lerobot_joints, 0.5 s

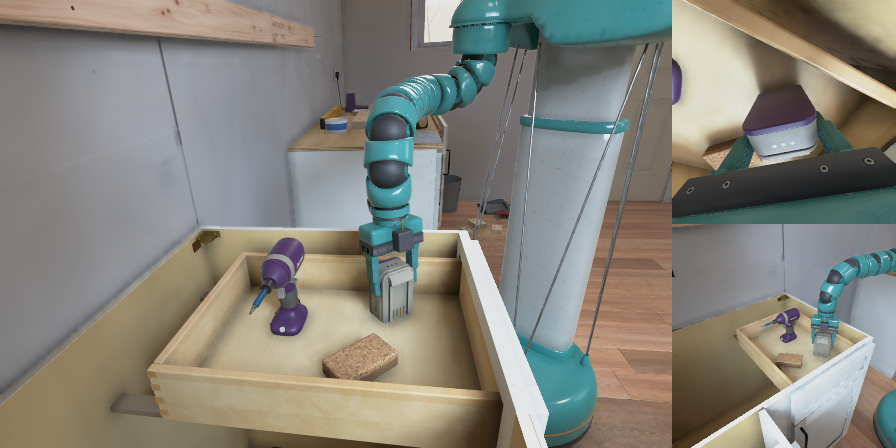R joints 23 31 -30 0 5 -30 135, 703 80 78, 1 9 -100, -99 15 0, 74. Torso joints 595. Camera 1144 521 470, -53 -75 -40, -80 60 -5
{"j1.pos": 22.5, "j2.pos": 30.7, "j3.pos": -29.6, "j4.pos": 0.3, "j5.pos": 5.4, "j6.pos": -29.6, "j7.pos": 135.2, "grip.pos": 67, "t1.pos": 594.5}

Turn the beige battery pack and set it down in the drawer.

{"j1.pos": 23.8, "j2.pos": 30.3, "j3.pos": -30.1, "j4.pos": 1.5, "j5.pos": 6.3, "j6.pos": -30.3, "j7.pos": 135.2, "grip.pos": 58, "t1.pos": 594.6}
